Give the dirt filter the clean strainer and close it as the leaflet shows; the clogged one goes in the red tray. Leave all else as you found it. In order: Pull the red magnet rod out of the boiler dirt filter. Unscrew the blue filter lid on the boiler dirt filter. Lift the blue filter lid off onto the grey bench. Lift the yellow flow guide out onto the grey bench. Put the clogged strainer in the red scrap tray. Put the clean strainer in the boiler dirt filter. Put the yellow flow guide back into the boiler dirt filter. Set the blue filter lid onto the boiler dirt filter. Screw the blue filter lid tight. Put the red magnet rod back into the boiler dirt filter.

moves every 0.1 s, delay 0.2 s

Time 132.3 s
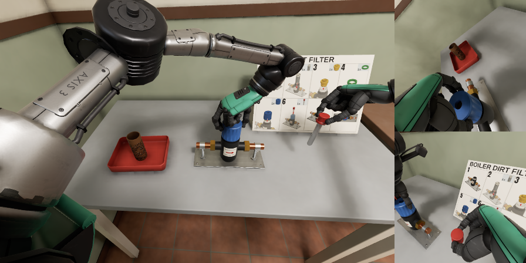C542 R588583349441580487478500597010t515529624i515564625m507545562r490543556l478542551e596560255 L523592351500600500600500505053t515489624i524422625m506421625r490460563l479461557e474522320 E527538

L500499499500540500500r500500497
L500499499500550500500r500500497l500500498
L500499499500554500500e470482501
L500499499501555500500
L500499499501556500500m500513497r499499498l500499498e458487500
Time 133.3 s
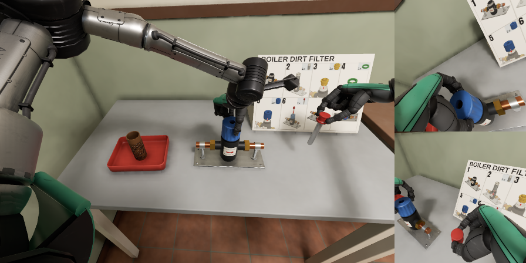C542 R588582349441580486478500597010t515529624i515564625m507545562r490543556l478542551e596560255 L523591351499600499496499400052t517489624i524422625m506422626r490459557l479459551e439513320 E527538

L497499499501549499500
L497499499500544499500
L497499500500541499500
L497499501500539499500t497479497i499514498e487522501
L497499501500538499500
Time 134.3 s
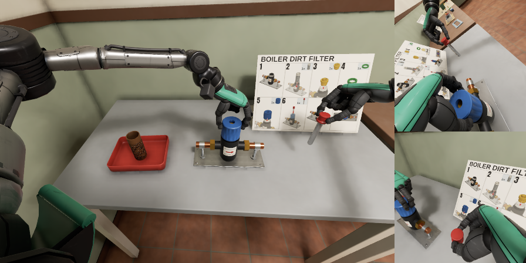C542 R588582349441580487478500597010t515529624i515564625m507545562r490543556l478542551e596560255 L523592350499600501401499511052t516488624i525421625m507420626r490457556l478458550e425531322 E527538

L498499502500555500500
L498499502500556500500
L498499502500556500500e559503504
L499499502500553500500t500480497m500516496
L499499501500544501500
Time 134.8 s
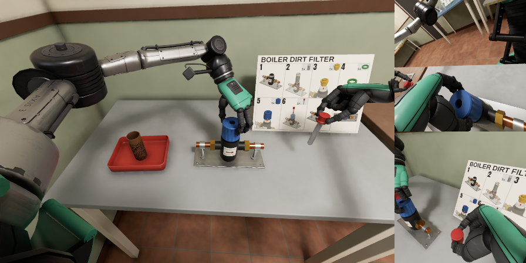C542 R588582349441580487478500597010t515529624i515564625m507545562r490543556l478542551e596560255 L523592350501600501454500589052t514488624i525421625m507420626r490457556l478458550e450537326 E527538

L499499501500533501500
L499499501500518501500
L500498501500506501500
L500499501500501501500
Lt502479497i497514498m499515496
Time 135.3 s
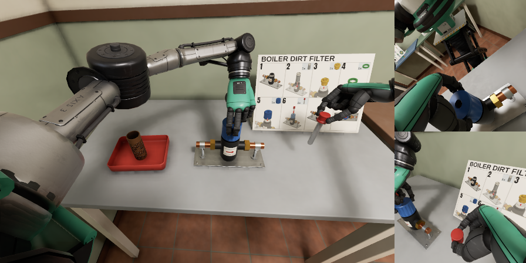C542 R588582349441580487478500597010t515529624i515564625m507545562r490543556l478542551e596560255 L523592350501600500512500599052t514488624i525421625m507420626r490457556l478458550e465537325 E527538

Lt501484498i498510499m499512497
Lt500495500i499503500m500504500
Lt500501500i501500500m501500500
L499499501500499500500t500501500i501499500m501499500
Lt500502500i500499500m500498500
L499499501500498500500t500502500i500498500m500498500
L499499500500497500500t500505500i500494500m500494500r500501501l500501501
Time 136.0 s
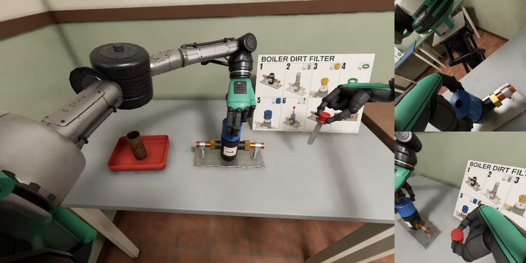C542 R588582349441580487478500597010t515529624i515564625m507545562r490543556l478542551e596560255 L523591350501600500512500599056t515490624i525419626m507418626r490457556l478458550e465537325 E527538

L499500500500489500500t500506500i499491500m500491499r500503503l501503503e491497502
L500500500500478500500t500504500m499493499r500502506l500501504
L499499500500463500500i499497500m499498499r500501504l500501503
L499500500499451500500r500500503l500500506e450498503
L499499500499445499500r500500502l501501504
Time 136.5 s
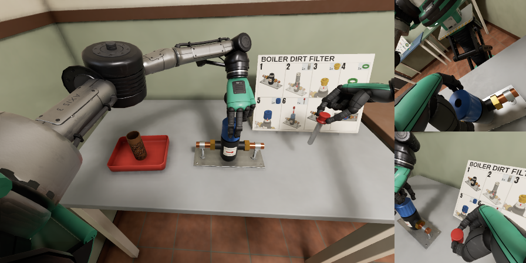C542 R588582349441580487478500597010t515529624i515564625m507545562r490543556l478542551e596560255 L523592351500600500488500599071t515496625i524410626m507409626r490460560l478460554e456537326 E527538

L499499500500444499500m500501500r500500502l501500504
L499499500500444499500r500500502e445492490
L500499500500445499500r500500502l500500501
L500499499500450498500r500500502
L500498499500455498500r500500502e475479489
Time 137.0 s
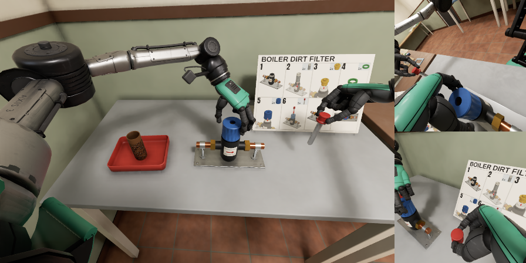C542 R588582349441580486478500597010t515529624i515564625m507545562r490543556l478542551e596560255 L523592351499600501410499544071t515496624i524410626m506410625r490460564l479461559e429533323 E527538

L500499499500458499500
L500499499500461499500
L500501498500463500500
L500500499500462500500e501494499
L500500500500459500500e504509504
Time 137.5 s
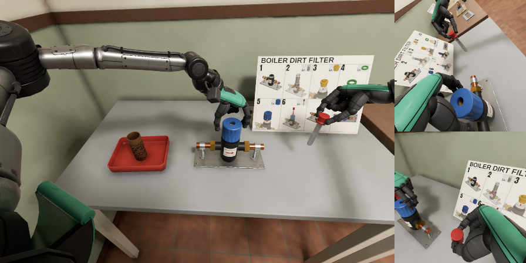C542 R588583349441580486478500597010t515529624i515564625m507545562r490543556l478542551e596560255 L523593351500600500406500467071t515496624i524410626m506410625r490460566l478461559e421523318 E527538

L500500500500456500500e511515508
L500499500500451500500
L500501500500447501500
L501499500500445501500
L501500499500444501500e552495510
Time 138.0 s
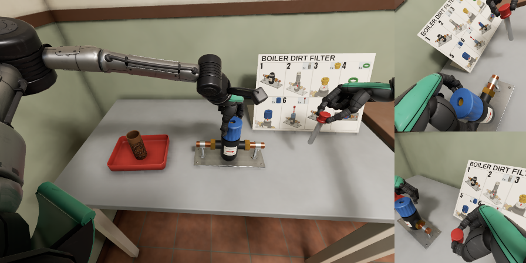C542 R588582348441580486478500597010t515529624i515564625m507545562r490543556l478542551e597560254 L523591350500600500459500409071t515496624i524410626m506410625r490460566l479461559e430525322 E527538

L500500499500444501500e555493506
L500499499499444501500
L500501498499444501500e549504500
L500501498499445502500e549494495
Re499500500 L500500499498445502500e547488490
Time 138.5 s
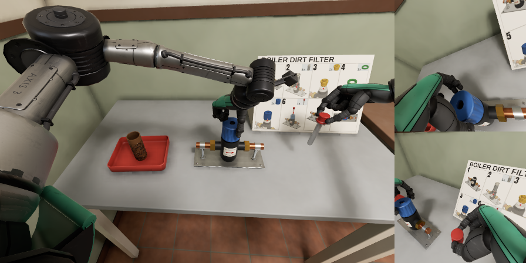C542 R588582349441580487478500597010t515529624i515564625m507545562r490543556l478542551e596561255 L523592351501600500556500417071t515496624i524410626m506410625r490460566l479461559e456525325 E527538

Re498497499 L501496499499445500500e541489488
L500499497499454500500e532496490
L500499499499466500500
L500499500499481500500e510503498
hold
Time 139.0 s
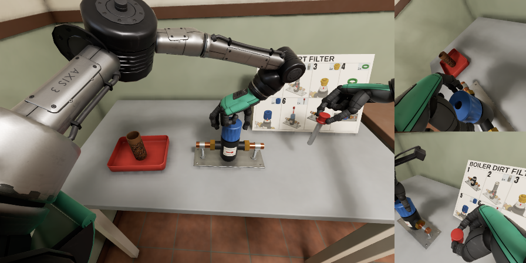C542 R588582349441580487478500597010t515529624i515564625m507545562r490543556l478542551e596560255 L523592351500600500600500500071t515496624i524410626m506410625r490460566l479461559e474522320 E527538

hold
hold
Lt500498500i500501500m500502500
Lt500495500i500504500m500505500
Lm500505500
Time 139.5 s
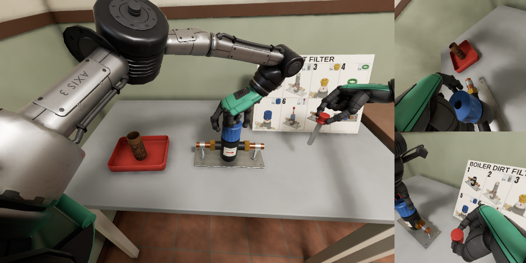C542 R588582349441580487478500597010t515529624i515564625m507545562r490543556l478542551e596560255 L523592351500600499600500505071t515496624i524410626m506411625r490460566l479461559e475522320 E527538

Lt500496500i500504500m500505500
Lt500496500i500504500m500505500
Lt500496500i500504500m500505500
Lt500501500i500504500m500505500
Li500505500m500505500
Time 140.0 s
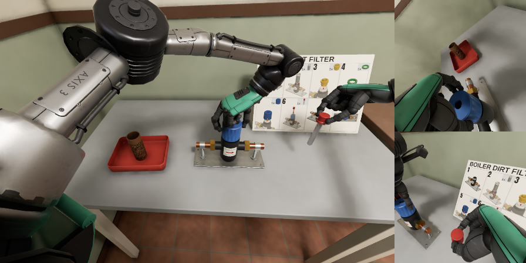C542 R588582349441580487478500597010t515529624i515564625m507545562r490543556l478542551e596560255 L523592351500600499600500505059t515491624i524416626m506418625r490460566l479461559e475522320 E527538

Li500505500m500500499
Li500505500m500499500
Li500506500
Lt501484499i499507499m500508499r500500499
Lt502466494i498516497m500517496r500500497l501500497
Lt504452486i497524494m499524492
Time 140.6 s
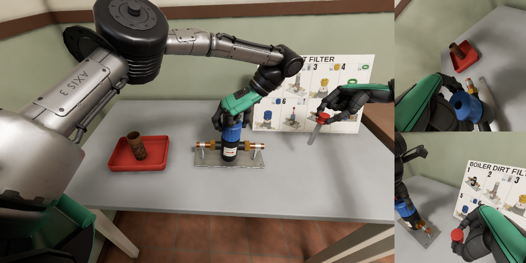C542 R588582349441580487478500597010t515529624i515564625m507545562r490543556l478542551e596560255 L523592351500600499600500505055t515491624i524422626m506420625r490460566l479461559e475522320 E527538

L500499499500501500500r500500497
L500499499500510500500t504453485i497527493m499525492r500500497l501500498
L500499499501523500500l500500498
L500499499501538500500t503453485r500500497l500500498
L500499499501549500500r500500497l500500498e476479500
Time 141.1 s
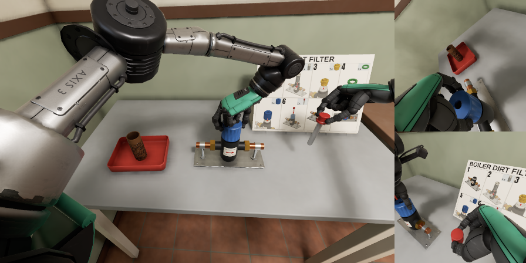C542 R588582349441580486478500597010t515529624i515564625m507545562r490543556l478542551e596560255 L523592351500600500598500482051t516489625i524423626m505422625r490460561l479461555e473520320 E527538

L499499499500554500500
L499499499500556501500r500499498l500499498e465482500
L499499499501556501500
L499499499501556500500e454490499
L498500499500556500500t501452485i498526493r499499499l500499499
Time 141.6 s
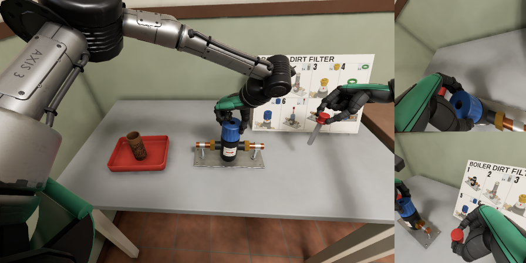C542 R588582349441580486478500597010t515529624i515564625m507545562r490543556l478542551e596560255 L523592351499600500548500412051t517489625i524423626m505423625r490460558l479460552e456511320 E527538

L498500499500556500500e443513501
L497499499501556500500
L497500499501555499500t500453485r500499499l500499499e447524496
L497499500501551499500
L496499500500545499500
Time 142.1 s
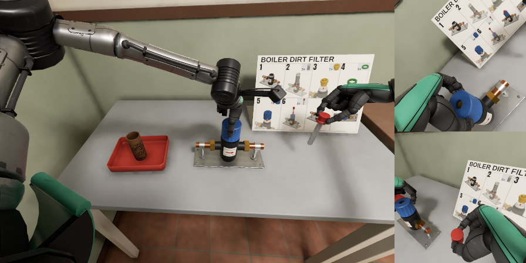C542 R588583349441580486478500597010t515529624i515564625m507545562r490543556l478542551e596560255 L524592350499600500450499413051t516489625i525423626m506422626r490459557l478459551e430517319 E527538

L496499501500542499500
L496499501501540499500
L496499502501538499500e491526503
L496499503500539499500e497536505
L496499503500543499500e507538508
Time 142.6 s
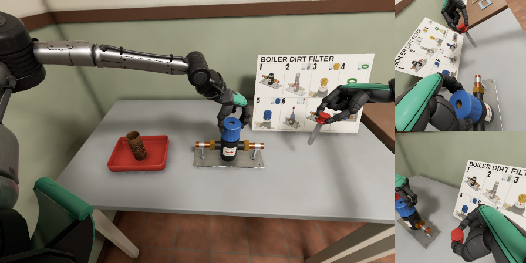C542 R588582349441580487478500597010t515529624i515564625m507545562r490543556l478542551e596560255 L524592350499600501402499480051t515488625i525423626m506422626r490458556l478458551e421526319 E527538

L495499503500546499500e518531510
L496499503500550500500e529521511
L497499503500553500500e541512512
L497499503499555499500m500527490r500499499
L497499503499555500500
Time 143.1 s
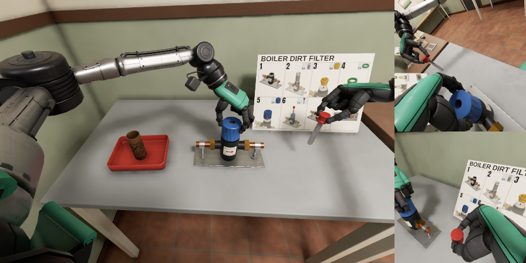C542 R588582349441580487478500597010t515529624i515564625m507545562r490543556l478542551e596560255 L523592350500600501417499556051t515488624i525422626m506421626r490458556l478458551e433539324 E527538

L498499502500546500500e550498504
L498499502500535500500
L497499501500521501500t494454485i497529492m500525491
L495499501t488454485
Lt484454484m501522491
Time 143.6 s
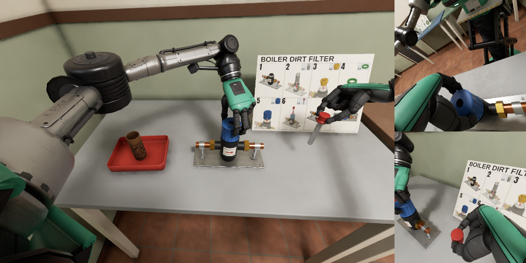C542 R588582349441580487478500597010t515529624i515564625m507545562r490543556l478542551e595560255 L524592350501600500473500596050t528487624i522421626m505424626r490457556l478458551e453541326 E527538

hold
Lt489460489i500524495m501518494
Lt494485498i501510499m501507498
Lt500501500i500499500m501500500
Lt500502500m501499500
Lt500503500i500499500m501499500
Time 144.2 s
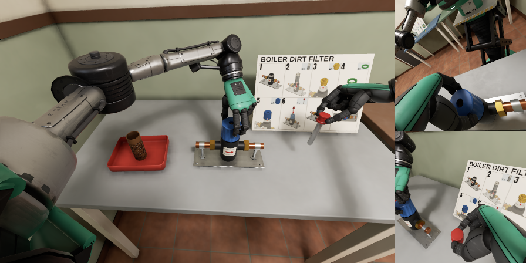C542 R588582349441580487478500597010t515529624i515564625m507545562r490543556l478542551e596560255 L524592350501600500473500596052t528487624i522419626m504422626r490457556l478458551e454540326 E527538

Lt500503500i500499500m501500500
Lt499505500i500496500m501498500r500500501l500500501
Lt493508500i501490500m502492499r500501504l500502504
Lt491509500i501488499m502488498r500503505l500501503
Lt491505500i502493499m502489498r500502506l500501504
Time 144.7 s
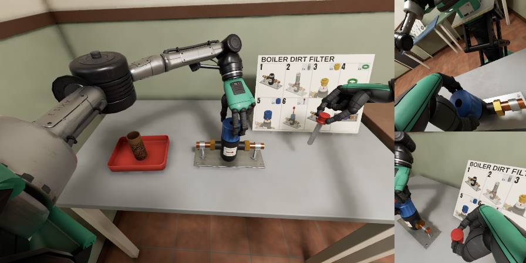C542 R588582349441580487478500597010t515529624i515564625m507545562r490543556l478542551e596560255 L523592351500600500476500597068t524495624i522411626m505414626r490458558l478459553e455540326 E527538

Lt494502500i501499500m501496500
Lt496500500i501503500m500501501l501502504
L500499499t498499500r500500502
L500493500500497500500r500500502l501501503
L500485500500494500500t499499500r500500502e492491499
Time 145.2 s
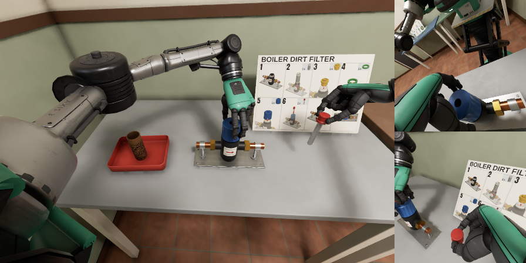C542 R588582349441580487478500597010t515529624i515564625m507545562r490543556l478542551e596560255 L523592350500600500476500597075t516499624i524409625m506408625r490460563l478461558e455540326 E527538

L498477500499490500500r500500502e489487500
L495473500499487500500
L489478501498484502500
L482485502496483503500
L477491502495483504500
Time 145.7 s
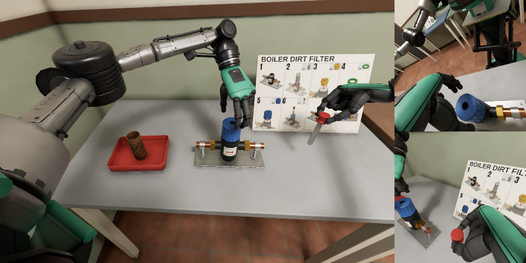C542 R588582349441580487478500597010t515529624i515564625m507545562r490543556l478542551e596560255 L521582351499600499457500590074t515498624i524409625m506408626r490460566l479461559e448535326 E527538

L476492503495483505500
L475493503495483505500
L475492502494484505500
L475492502494484504500e477496495
R499499500 L476493503495483504500
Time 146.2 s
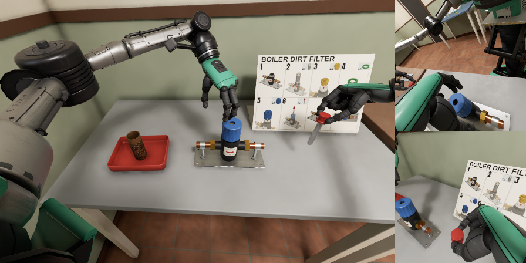C542 R588582349441580487478500597010t515529624i515564625m507545562r490543556l478542551e596560255 L508577352492599488431503572074t515498624i524409625m506408626r490460566l479461559e434535324 E527538

R492496500500502500500 L475493503495483504500
R483492500500506500500 L475493503494483504500
R471485500500510500500 L475492503494483503500
R461481500500513500500 L475493503494483503500
R454478500500515500500 L474493502493484503500
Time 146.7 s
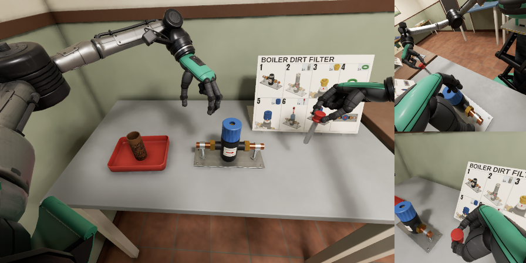C542 R582579349440580491486500599010t515529624i515564625m507545562r490543556l478542551e597565251 L495574353491597476412503547074t515498624i524409625m506408626r490460566l479461559e421534320 E527538

R452477500501516500500 L474493503493484502500
R451477500501516501500 L474493503494483502500
R452477501500516501500 L474493503494483502500
R452476501500516501500 L474492503493483501500
R452476501500516500500 L474493503493484500500
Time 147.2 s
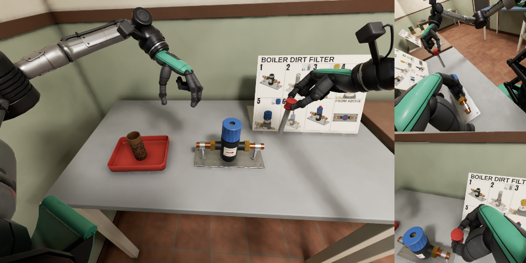C542 R557568350440580509515499599010t515529624i515564625m507545562r490543556l478542551e597571248 L482570355496593463401503517074t515498624i524409625m506408626r490460566l479461559e410535314 E527538

R452476501500516500500 L474493503493484500500
R452476501500516500500 L474493502493483500500
R455478501500515500500e483483523 L473493502493483500500
R460482500500514500500e488476520 L473493502493483500500
R473493500500510500500e493484512 L475494502493484500500
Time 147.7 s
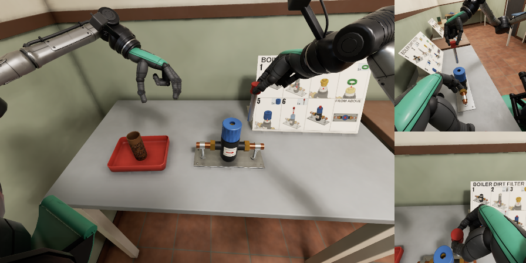C542 R532555351445580526542499591010t515529624i515564625m507545562r490543556l478542551e589566258 L468566356510587452401503485074t515498624i524409625m506408626r490460566l479461559e399537305 E527538

R487504500500505500500e496497504 L478494502494486500500
R496510500e499505499 L483496501495489500500
R500508500e500505498 L488496501497492500500
R501507500e501504498 L494498500498496500500
R500506499e502504497 L498499500
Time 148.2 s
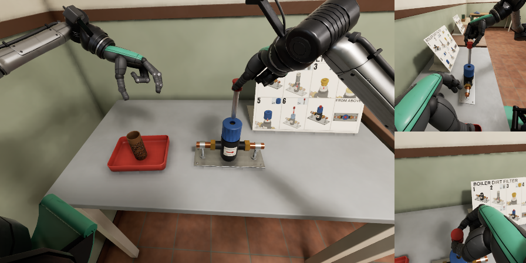C542 R524556352448580531551499586010t515529624i515564625m507545562r490543556l478542551e587563261 L458563356522582447407500462074t515498624i524409625m506408626r490460566l479461559e393538298 E527538

hold
hold
R500500500
hold
hold
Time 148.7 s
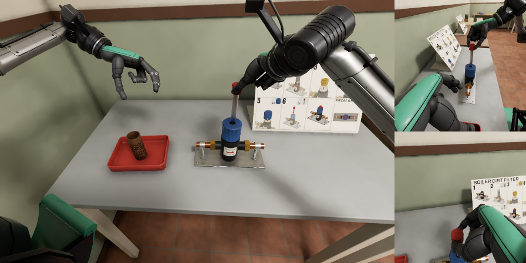C542 R524558352448580531550499586010t515529624i515564625m507545562r490543556l478542551e587564261 L458563357522582447408500461074t515498624i524409625m506408626r490460566l479461559e393538298 E527538

R499502500
R499505501
R499506501
R500505500
R500503499
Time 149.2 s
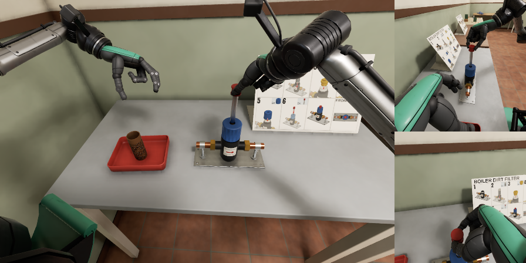C542 R524560352448580531550500586010t515529624i515564625m507545562r490543556l478542551e587565260 L458563357522582447408500461074t515498624i524409625m506408626r490460566l479461559e393538298 E527538

R501502499
R500502499
R500503500
hold
hold
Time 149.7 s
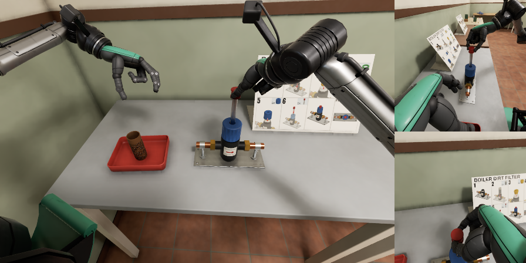C542 R524562352448580531550499586010t515529624i515564625m507545562r490543556l478542551e587566260 L458563357522582447408500461074t515498624i524409625m506408626r490460566l479461559e393538298 E527538

hold
hold
hold
R501499499
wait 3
R500507499501501500500
R500516499
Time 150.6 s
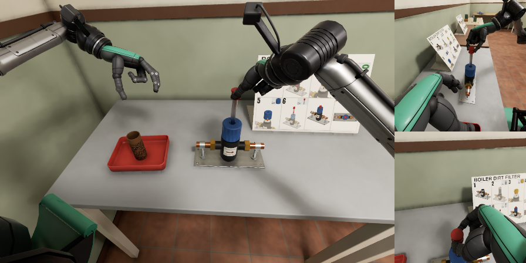C542 R524562352448580531550499586010t515529624i515564625m507545562r490543556l478542551e587566260 L458563357522582447408500461074t515498624i524409625m506408626r490460566l479461559e393538298 E527538

R500522499
R500524499
R500528499
R500529499e503513490
R500526500e503510491
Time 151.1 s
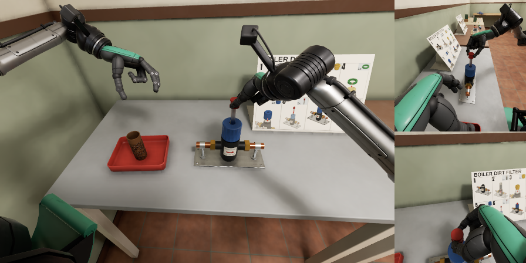C542 R524572352449580532551499586010t515529624i515564625m507545562r490543556l478542551e587572256 L458563357522582447408500461074t515498624i524409625m506408626r490460566l479461559e393538298 E527538

R500521500
R500514500
R500510500
R500508500
R500508500
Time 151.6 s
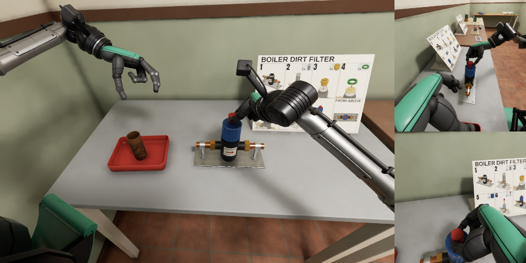C542 R524584352448580532551499586010t515529624i515564625m507545562r490543556l478542551e588576253 L458563357522582447408500461074t515498624i524409625m506408626r490460566l479461559e393538298 E527538

R500508500500500500500
hold
hold
hold
R500502501
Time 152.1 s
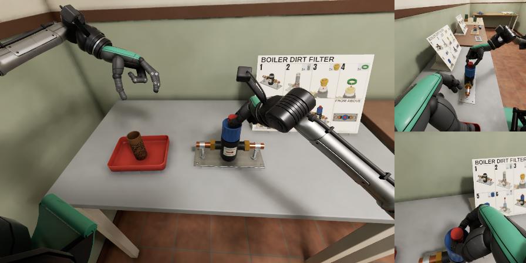C542 R524585352448579533551498586010t516529624i515563625m507545562r490543556l478542551e588577252 L458563357522582447408500461074t515498624i524409625m506408626r490460566l479461559e393538299 E527538

R500499501
R500497501
R500496501
R500496501
hold
hold
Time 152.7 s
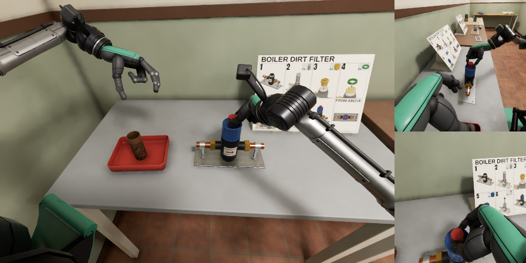C542 R524584352448580532551499586011t515528624i515563625m507545562r490543556l478542551e588577253 L458563357522582447408500461074t515498624i524409625m506408626r490460566l479461559e393538298 E527538

Rt501507498i501495499
Rt501500500i500499500
Rt500499500i500501500
Rt500499500i500502500
Rt500499500i500502500
Rt501498500i500503500
Rt501492500i500508500m500499504r500498504l500499503
